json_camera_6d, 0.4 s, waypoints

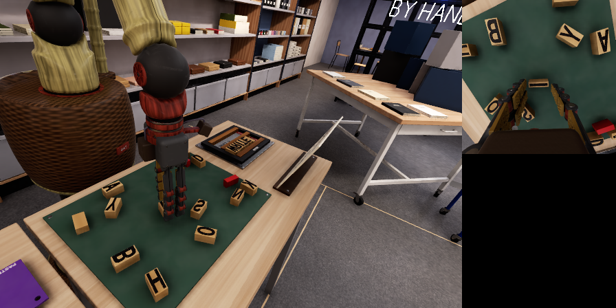R -140 104 510, -12 84 53, -58 -49 65, 51. Base. Camera 411, 12 -84 -53
{"arm": {"position": [-0.140, 0.104, 0.510], "rotation": [-0.805, 0.233, -0.545, -0.581, -0.493, 0.647], "gripper": 0.051}, "base": [0.000, 0.000, 0.000]}

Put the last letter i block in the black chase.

{"arm": {"position": [-0.140, 0.104, 0.510], "rotation": [-0.806, 0.233, -0.545, -0.581, -0.493, 0.647], "gripper": 0.038}, "base": [0.000, 0.000, 0.000]}
